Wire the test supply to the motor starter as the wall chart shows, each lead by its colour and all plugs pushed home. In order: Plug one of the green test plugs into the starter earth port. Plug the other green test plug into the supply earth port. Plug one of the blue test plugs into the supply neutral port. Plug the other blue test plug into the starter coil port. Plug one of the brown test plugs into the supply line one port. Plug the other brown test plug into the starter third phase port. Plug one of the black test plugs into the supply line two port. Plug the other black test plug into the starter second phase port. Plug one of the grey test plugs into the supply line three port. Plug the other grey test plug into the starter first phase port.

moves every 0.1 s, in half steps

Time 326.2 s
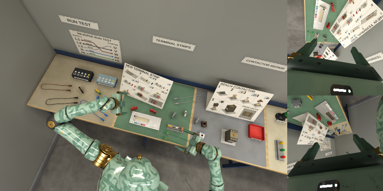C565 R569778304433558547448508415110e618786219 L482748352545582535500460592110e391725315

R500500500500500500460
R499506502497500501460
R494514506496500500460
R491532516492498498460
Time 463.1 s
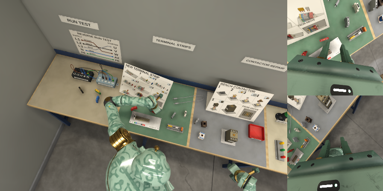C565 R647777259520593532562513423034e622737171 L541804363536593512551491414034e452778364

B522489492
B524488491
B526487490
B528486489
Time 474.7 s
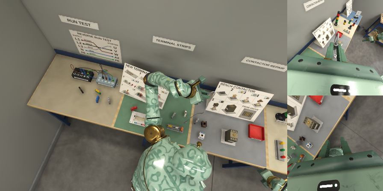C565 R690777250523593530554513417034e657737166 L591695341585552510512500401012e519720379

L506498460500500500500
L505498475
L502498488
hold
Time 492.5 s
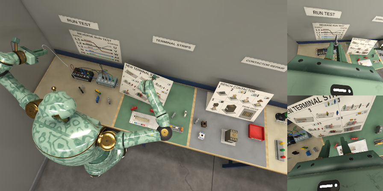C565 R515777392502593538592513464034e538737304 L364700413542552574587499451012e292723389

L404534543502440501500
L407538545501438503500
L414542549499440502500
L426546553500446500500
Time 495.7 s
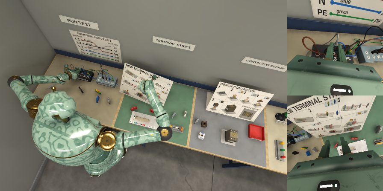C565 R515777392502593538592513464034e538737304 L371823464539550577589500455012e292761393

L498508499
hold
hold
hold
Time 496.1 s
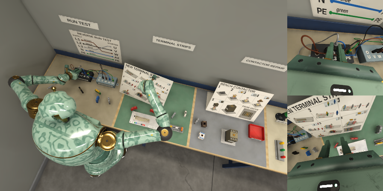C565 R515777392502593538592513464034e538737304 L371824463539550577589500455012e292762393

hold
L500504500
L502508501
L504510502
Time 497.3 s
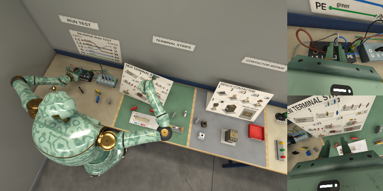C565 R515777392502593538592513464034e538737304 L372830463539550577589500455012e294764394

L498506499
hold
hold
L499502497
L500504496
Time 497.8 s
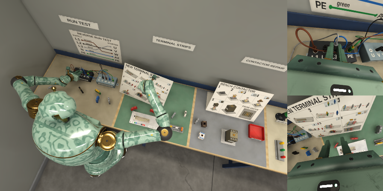C565 R515777392502593538592513464034e538737304 L372830463539550577589500455012e294764394

L501508498
L500510500
L500512500
L499514497
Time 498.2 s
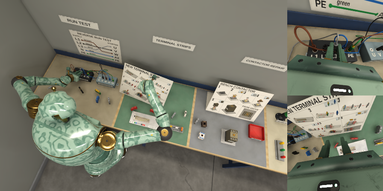C565 R515777392502593538592513464034e538737304 L372831463539549578589500455012e295765394

L499512497
hold
hold
L500518500
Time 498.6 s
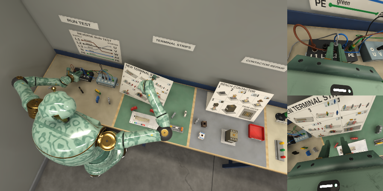C565 R515777392502593538592513464034e538737304 L372832463539549578589501455012e295766394

L498530499
L498536499
L498538499
L500536500
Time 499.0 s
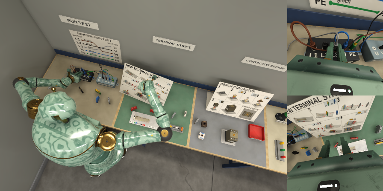C565 R515777391502593538592513464034e538737304 L372835462539547579589501455012e296768394

hold
L498522499
L498514499
L500512500
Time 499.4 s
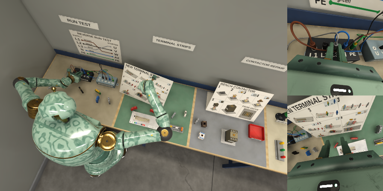C565 R515777392502593538592513464034e538737304 L372835463539548578589501455012e296768394

hold
hold
hold
L499502502500500500500
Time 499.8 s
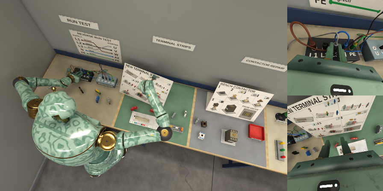C565 R515777392502593538592513464034e538737304 L372835463539549578589501455012e296768395

hold
hold
hold
L500500500500500500500
hold
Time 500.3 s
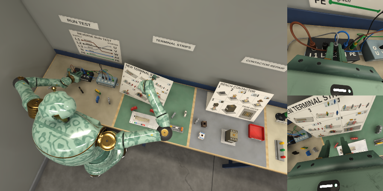C565 R515777392502593538592513464034e538737304 L372835463539549578589502455012e296768394

hold
hold
L500500500500500500510
L500500500500500500506
hold
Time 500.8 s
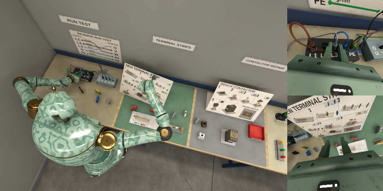C565 R515777392502593538592513464034e538737304 L373834463539548578589502454018e296768394

L496502498498498499500
L495500493496498498500
L490494485
L486488476496500500500
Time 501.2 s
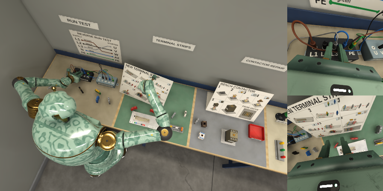C565 R515777392502593538592513464034e538737304 L372834461539549578589501455018e294767394

L485480473
L486472476
L479456472501496503500
L466440463501492510516
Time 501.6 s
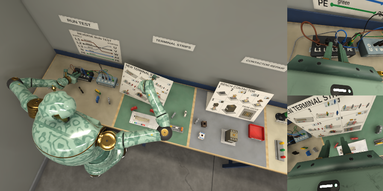C565 R515777392502593538592513464034e538737304 L368828455538551578590501456018e289762389

L459436462500486521500
L457446465497480530500
L453456470493476537500
L449464472490476540500
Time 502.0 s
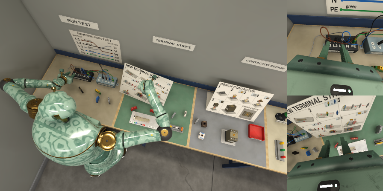C565 R515777392502593538592513464034e538737304 L358816447516558580593519468034e285756385

L442468473485478544500
L433472472479478546500
L426478473471478548500
L419486474462480548500
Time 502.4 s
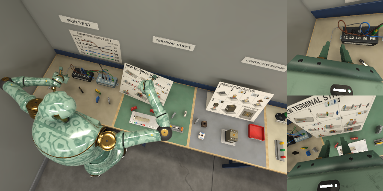C565 R515777392502593538592513464034e538737304 L344810441482569570586545477034e285754386

L411494474454482546500
L404504475446484544500
L405516478439490537500
L408528481432492529500
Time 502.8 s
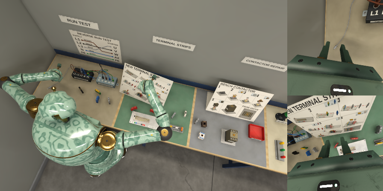C565 R515777392502593538592513464034e538737304 L324811436453580538572559464034e285752386

L413540484428496520500
L419552485424500509500
L429562488424504497500e516508520
L441572491427508487500
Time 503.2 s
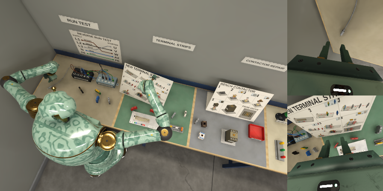C565 R515777392502593538592513464034e538737304 L307822433447584491568536436034e287754389

L455576494440510481500
L469578494456510480500
L481566497473506487500
L492550498488504493500
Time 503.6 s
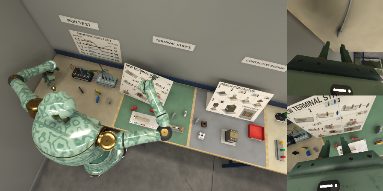C565 R515777392502593538592513464034e538737304 L300839432456582463566502425034e294761395

L498534499
L498520499
L498510499
hold
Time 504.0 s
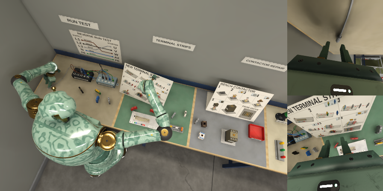C565 R515777392502593538592513464034e538737304 L299844432457582463565500424034e295763395

L500500500500500500500
hold
hold
L501500498
L504502497
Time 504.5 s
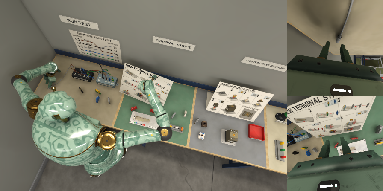C565 R515777392502593538592513464034e538737304 L299844432457582463565500424034e295763396

L505504496500502500500
L506504494
L506504494
L505504496
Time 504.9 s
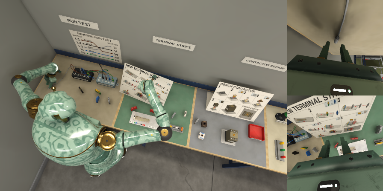C565 R515777392502593538592513464034e538737304 L301845431456582463564500424034e295763395

L504506497500502500500
L503508499
L501510498
L501510498
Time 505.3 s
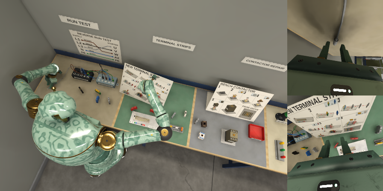C565 R515777392502593538592513464034e538737304 L301847431456582463564500423034e296764396

L500510500
L500510500
L500510500
L498510499
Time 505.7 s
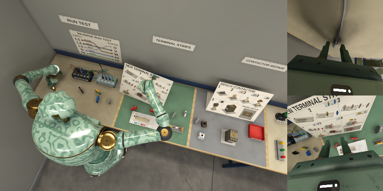C565 R515777392502593538592513464034e538737304 L301850431456582463564500423034e297766396

L498510499
L501510498
L501510498
L500500500
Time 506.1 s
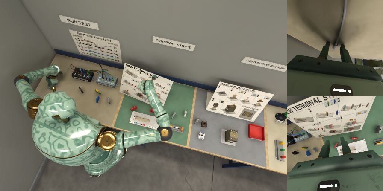C565 R515777392502593538592513464034e538737304 L301851431456582463564500423034e297766397

hold
hold
hold
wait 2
L501500498500500500466
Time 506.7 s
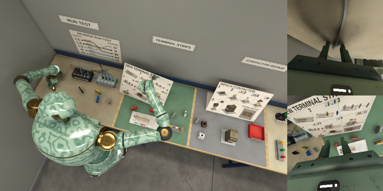C565 R515777392502593538592513464034e538737304 L301851431456582463564500423034e297766396

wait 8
L498500499
hold
hold
L500498500
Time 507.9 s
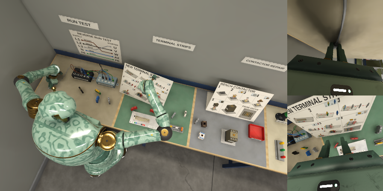C565 R515777392502593538592513464034e538737304 L301851431456582463564500423012e297766396

L502490505
L507478515
L513460530
L517444544503500499500
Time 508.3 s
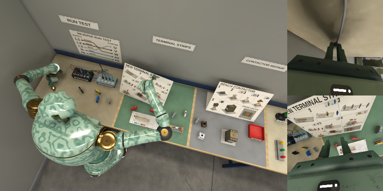C565 R515777392502593538592513464034e538737304 L302846434456582463564500423012e298765398

L527426556504500497500
L536414563506498497500
L545410563515498493500
L553410561524496490500
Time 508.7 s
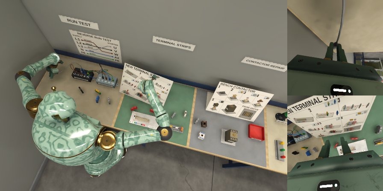C565 R515777392502593538592513464034e538737304 L310828447459586469565503424012e302760402

L562410554530494487500
L572414548534496484500
L582420542536494481500
L589424537537494479500
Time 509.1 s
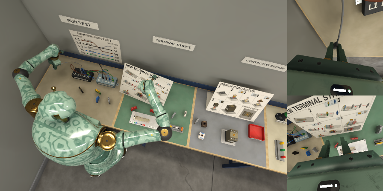C565 R515777392502593538592513464034e538737304 L325809458471595490569513429012e302753403

L597432528538494477500
L605440521537492475500
L611452513537492475500
L616462504538492473500
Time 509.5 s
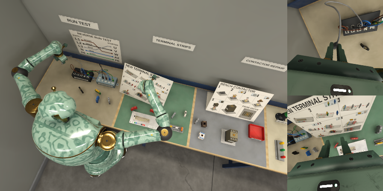C565 R515777392502593538592513464034e538737304 L345797463486598512575519436012e302749404

L620476497537494470500
L621490491538494468500
L621506484536494467500
L618518480537494466500
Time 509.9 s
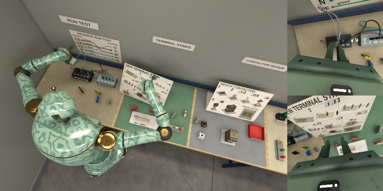C565 R515777392502593538592513464034e538737304 L374793461508590542583518447012e305752406

L610532478534494466500
L599542477532496467500e525542509
L588550477529498468500
L576558478527498471500
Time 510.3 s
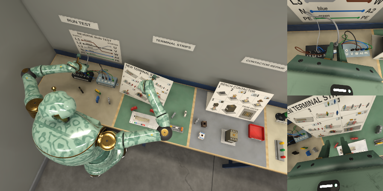C565 R515777392502593538592513464034e538737304 L396801457526573563588509454012e311761408

L567566477523498474500
L560572478520500477500
L545570484515500485500
L533564486508500493500
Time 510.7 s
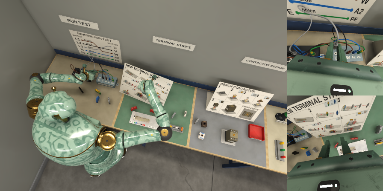C565 R515777392502593538592513464034e538737304 L410815453536558573589500455012e318776407

L521552491
L513538493
L507524495500500500500e510508499
L504514497e506502501
